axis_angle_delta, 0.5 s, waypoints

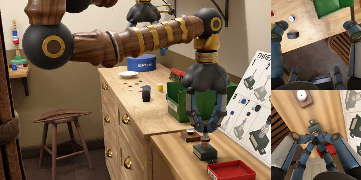R 445 -316 98, 0 0 -100, -3 -100 0, 21, tips 0 -21 179, 20 0 180, 0 19 180, -19 0 180. L 586 131 259, 0 0 -100, 0 -100 0, 195, tips 0 110 179, 110 0 179, 0 -110 179, -110 0 179. Camera -255 -940 444, 57 78 -25, 80 -60 -4

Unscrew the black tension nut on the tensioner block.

right position: 0.0 0.1 -0.1; rotation: 0.00 0.00 1.00 52.6; gripper: 0.2; thumb: 0.0 1.7 -0.8; index: -2.1 0.0 -1.3; middle: 0.1 -1.9 -1.3; ring: 2.0 0.0 -1.3
left position: 0.0 0.0 0.0; rotation: -0.69 -0.72 -0.09 0.1
